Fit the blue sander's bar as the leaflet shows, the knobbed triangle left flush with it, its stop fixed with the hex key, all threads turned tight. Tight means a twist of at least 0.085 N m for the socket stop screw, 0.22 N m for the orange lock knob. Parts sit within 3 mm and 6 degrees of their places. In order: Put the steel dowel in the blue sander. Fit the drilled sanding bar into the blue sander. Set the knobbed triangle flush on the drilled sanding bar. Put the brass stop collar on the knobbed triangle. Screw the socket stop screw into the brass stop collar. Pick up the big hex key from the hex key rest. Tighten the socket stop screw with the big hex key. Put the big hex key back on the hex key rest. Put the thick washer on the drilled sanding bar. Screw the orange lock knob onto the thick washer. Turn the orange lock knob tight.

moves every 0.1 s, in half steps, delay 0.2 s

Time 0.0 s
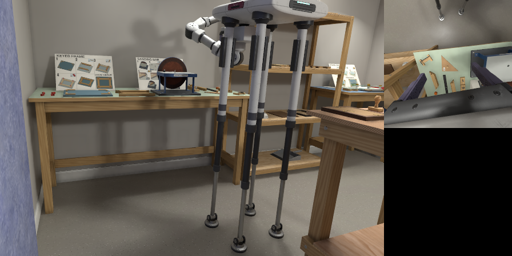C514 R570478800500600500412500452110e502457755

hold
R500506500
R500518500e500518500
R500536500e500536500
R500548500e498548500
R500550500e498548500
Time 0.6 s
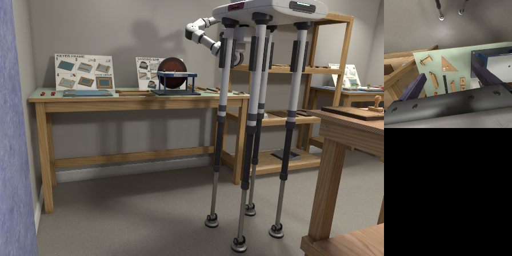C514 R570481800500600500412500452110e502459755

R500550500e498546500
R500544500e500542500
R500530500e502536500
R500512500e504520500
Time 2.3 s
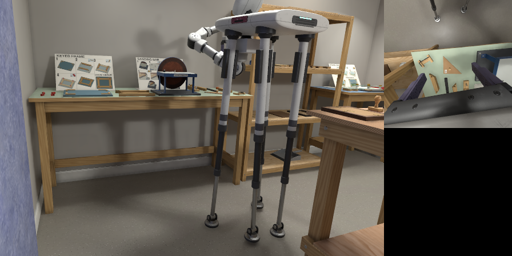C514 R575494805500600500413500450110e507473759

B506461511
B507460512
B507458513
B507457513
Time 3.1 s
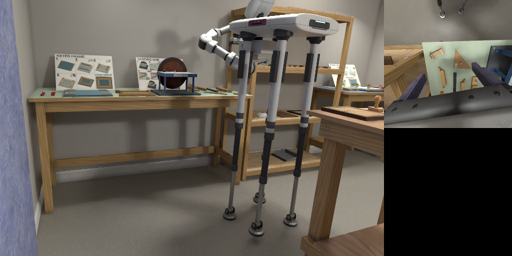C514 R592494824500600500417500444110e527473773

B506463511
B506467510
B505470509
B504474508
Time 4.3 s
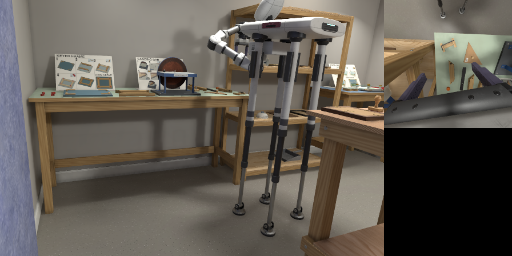C514 R605494842500600500421500439110e545473789

R498500500500500500460
R483504504500500500460
R465508509500498500460
R436516516500496500500e483512466
R409524521500496500500e479510448
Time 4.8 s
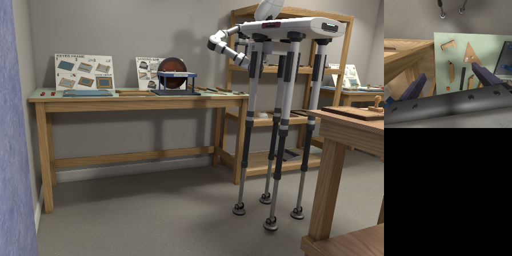C514 R604494843499600500421500439110e544474788

R389530525500494500460e480510442
R379534528500492500460e483508444
R375538528502490500460e482520456
R375542528502490502500e488514463
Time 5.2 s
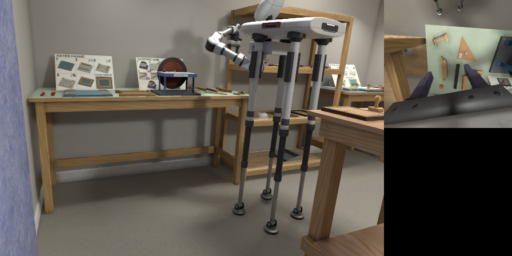C514 R586499847500600500423500437068e540477779

R377548528500490502500e493506469
R379552528500490502500e492514483
R381556529502488502500
R383564529502488500500
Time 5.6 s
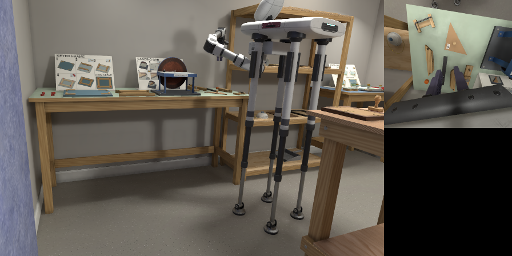C514 R560508852500600499427500431028e538480771

R389572527500490500500
R397582526500490502500
R409594523502490502500
R422604520502492502500
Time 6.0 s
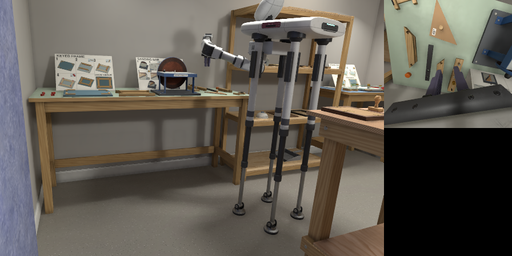C514 R535521857501600499433500426028e535487772

R444608515502494502500
R467602509500494502500
R485578505
R496550504
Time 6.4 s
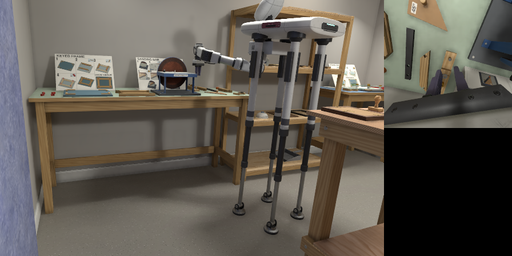C514 R518542861500600500437500422028e532498774

R500524502502500500500
R502508500
hold
hold
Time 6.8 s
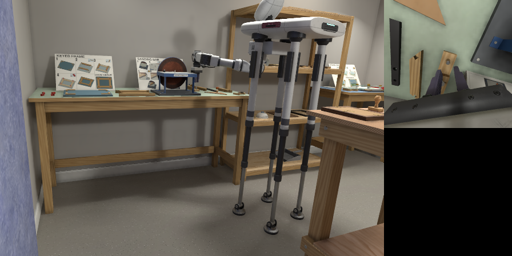C514 R516555862500600500439500421028e531504774

hold
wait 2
R502514498
R503528494
R503542492
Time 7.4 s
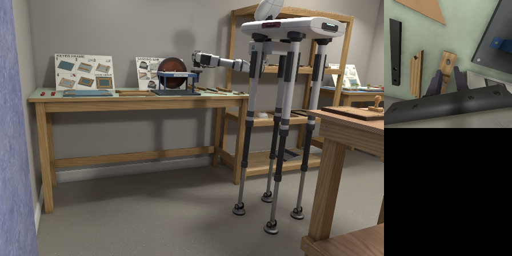C514 R517555862500600500439500421028e531504774

R505546494
R504542496
R500532500
R500518500
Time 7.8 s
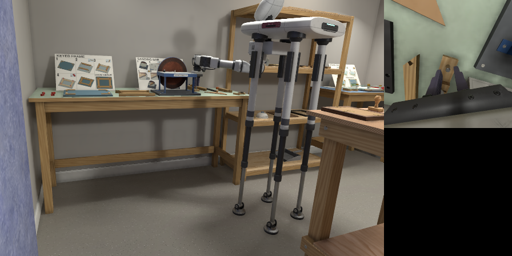C514 R517564860500600500439500421028e531508772

hold
hold
hold
R500500500500500500472
hold
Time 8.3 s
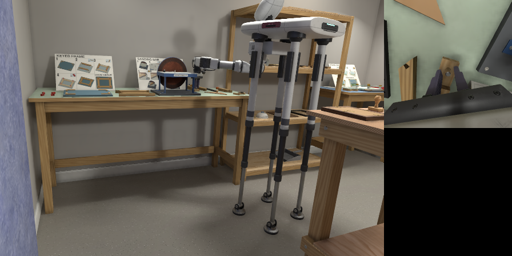C514 R517567860500600500439500421028e531510772

hold
hold
hold
hold
hold
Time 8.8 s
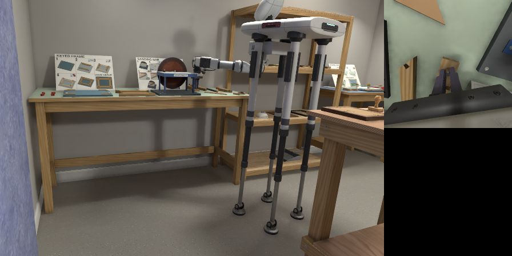C514 R517567860500600500439500421011e531510772

hold
R500484500
R500466500
R500446500
R498432498500498500500
R497410490500496500500
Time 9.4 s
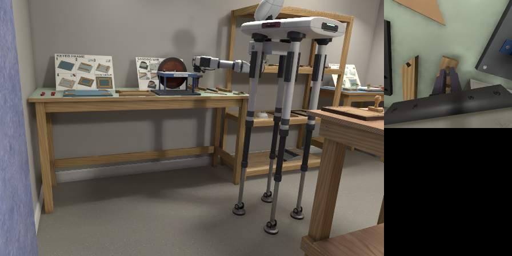C514 R517563860500600500439500421011e531509772

R496390480500494500500
R492384459500492500500
R486392438498492500500
R476412415498492500500
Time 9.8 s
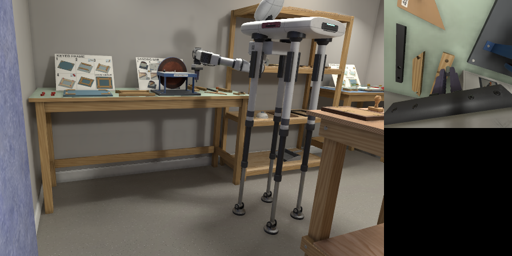C514 R517545858500600500441500419011e532499770

R466430400500490500500e514448417
R452446391500488498500e519454409
R447456388498488498500e518472419
R438462391498490500500e517486427
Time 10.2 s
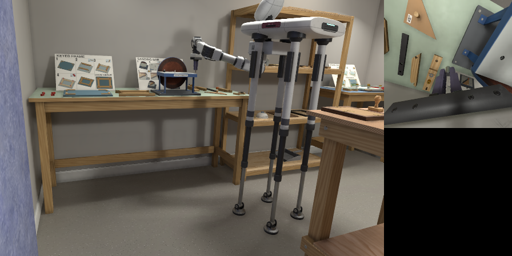C514 R512526841499600500446500416011e534488757

R430464395500490500500e516488439
R424466398500490500500
R419468404500490500500
R418478416498492502500
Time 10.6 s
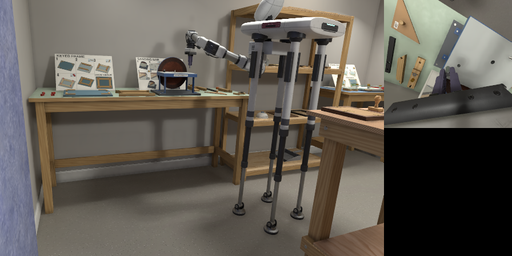C514 R500517818500600500453500412011e538484741

R422492430498494502500
R441516450498494502500
R459540468
R477548486500498500500
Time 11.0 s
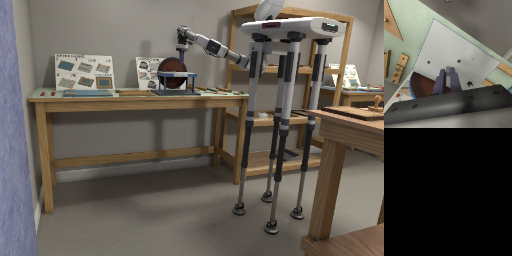C514 R483512799500600500459500409011e539483736

R490540495
R498522500
R500508500
hold
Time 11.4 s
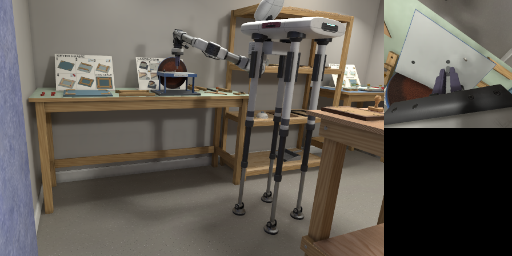C514 R477520795501600500460500408011e538488735

hold
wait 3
R502506498
R506512497
R507516495
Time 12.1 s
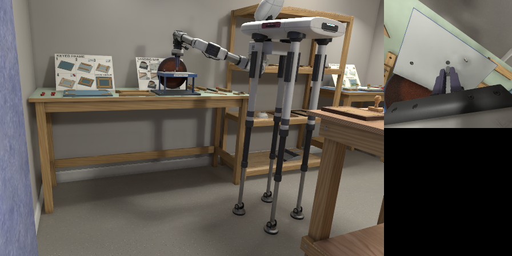C514 R477521795500600500460500408011e538488734

R504516496
R504516498
R502514500
R500516500
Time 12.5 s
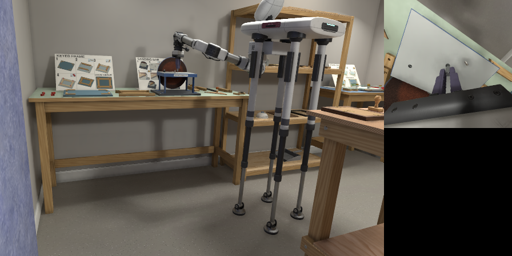C514 R478524794500600500460500408011e538490732

R500520500
R500520500
R500518500
hold
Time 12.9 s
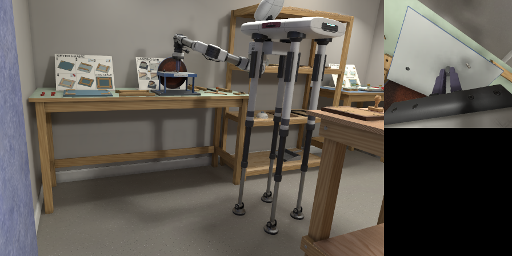C514 R479528794500600500460500408011e538491731

R500504500
hold
hold
R500502500500500500512
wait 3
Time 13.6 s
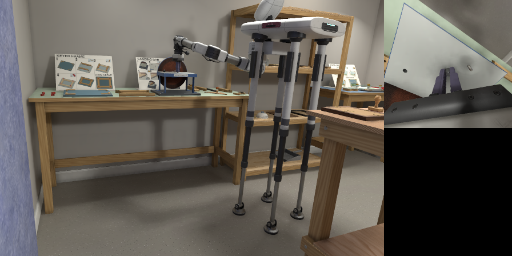C514 R479530794500600500460500408011e538492730

hold
hold
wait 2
R500484500
R502466502500500500518
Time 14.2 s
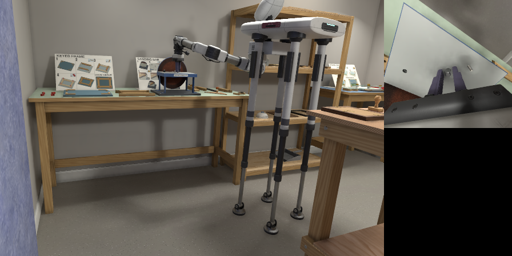C514 R479530794500600500460500408023e538493730

R511448513500502500500
R523442530500506500500
R543448556500512500500
R562464580500514500500
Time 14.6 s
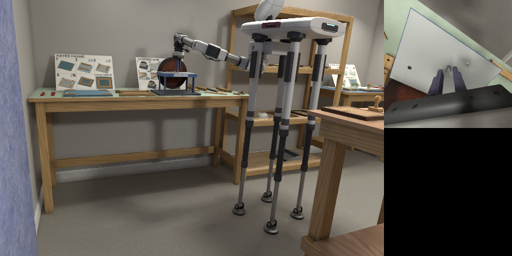C514 R480524795500600500460500408023e538489732

R575482596500518500500
R580496604500522500500
R582508606500524500500
R582514606500524500500
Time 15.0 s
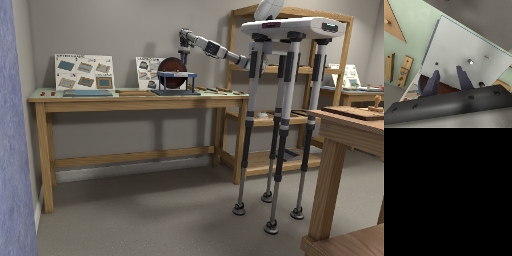C514 R491516811500600500451500413041e538485739

R582520605500526500500
R582526605500528498500
R582532605500528498500
R580534604502528500500
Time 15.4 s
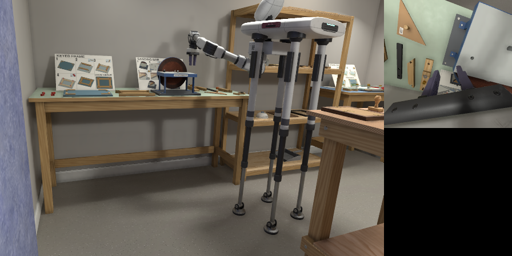C514 R508518833499600499436499423041e535485752

R578538602502528500500
R579542600500526500500
R577548598500526500500e511512590
R575552598502524500500
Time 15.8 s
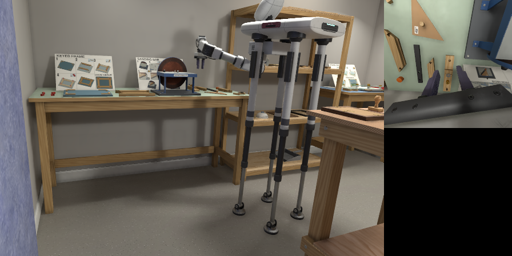C514 R525526856500600500421500438041e534488769

R573560594502522500500
R568570589502520500500
R555580572500516500500
R539582552500512500500
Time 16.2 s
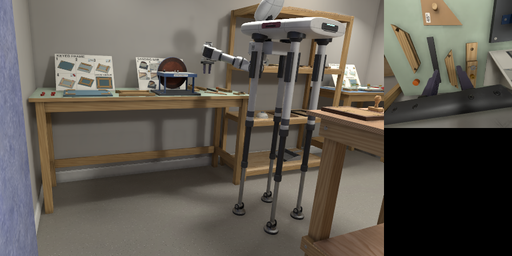C514 R541537877500600500412500453041e537492789

R521568528502508500500
R507548511
R502522502
R500508500
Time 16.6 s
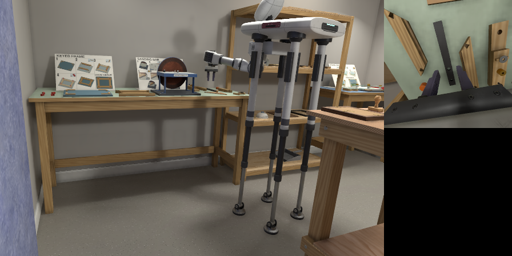C514 R550553889500600499407500462041e540500800

hold
hold
hold
hold
hold
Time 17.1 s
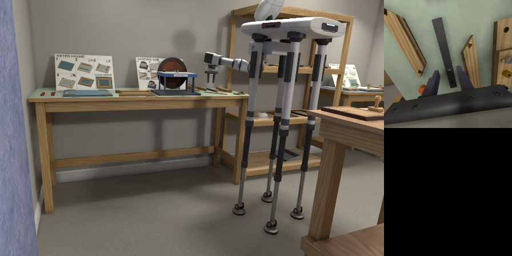C514 R550556889500600500407500462041e540502800

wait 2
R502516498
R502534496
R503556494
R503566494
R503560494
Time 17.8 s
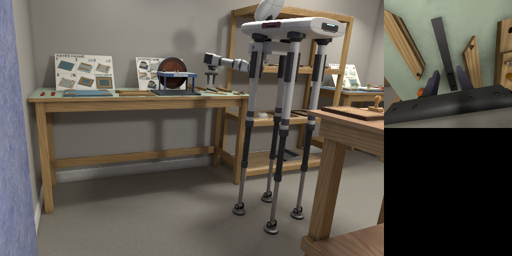C514 R551561888500600500407500462041e539503800

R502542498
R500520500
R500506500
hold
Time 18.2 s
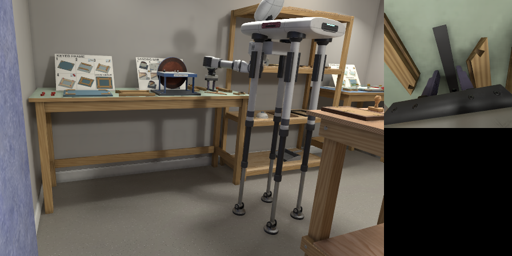C514 R551572888500600500407500462041e538509799

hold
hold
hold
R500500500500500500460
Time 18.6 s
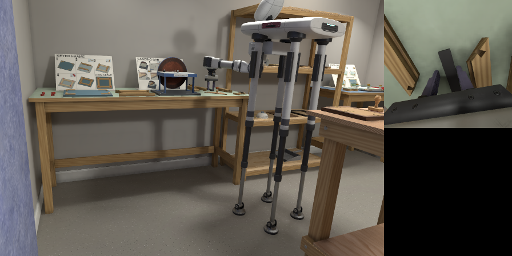C514 R551572888500600500407500462041e538509799

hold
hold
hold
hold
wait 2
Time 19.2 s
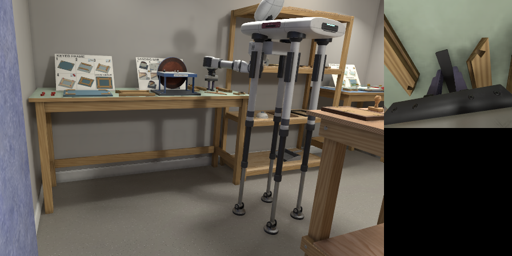C514 R551572888500600500407500462025e538509799

hold
R500484502
R500466500
R500446500500496500500
R500432496500490500500
R499410486500480500500
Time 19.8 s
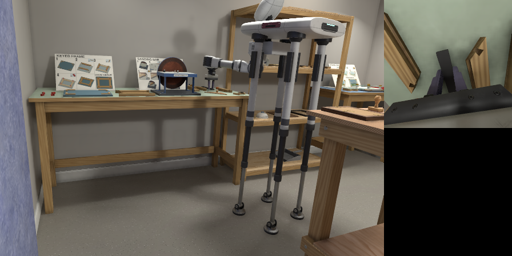C514 R551569888500600500407500462025e539508799

R497394472500468500500
R491390449500456500500
R485400426500450500500
R475416407500444500500
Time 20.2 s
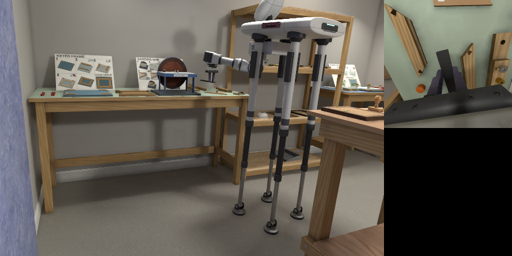C514 R551551885500600500414500449025e539498796

R466432394500438498500
R459448387500434498500
R451458387498432498500
R443464388498430500500
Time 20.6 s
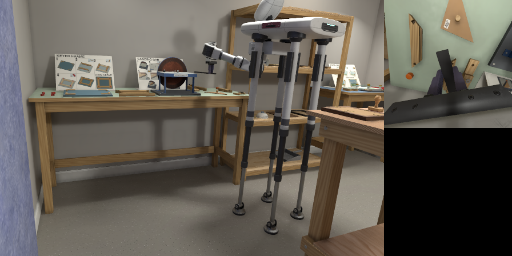C514 R546533866500600500441500419025e536487778

R434468391500428500500
R428472394500426500500
R424472398500428500500
R413472401498426500500
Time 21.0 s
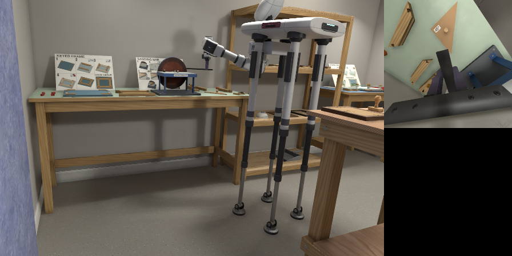C514 R535525842500600500489500401025e536482754

R403474398496420500500
R395476399496418498500
R398474414498424498500
R419480442498446500500
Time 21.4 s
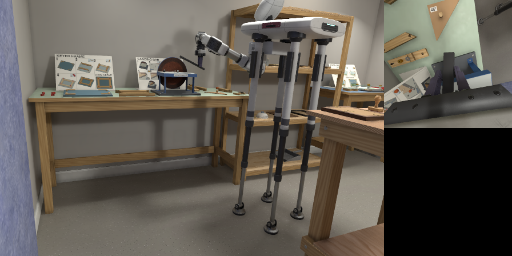C514 R518519822500600501537501407022e541478737

R460492474498474502500
hold
hold
R500500500500500500500
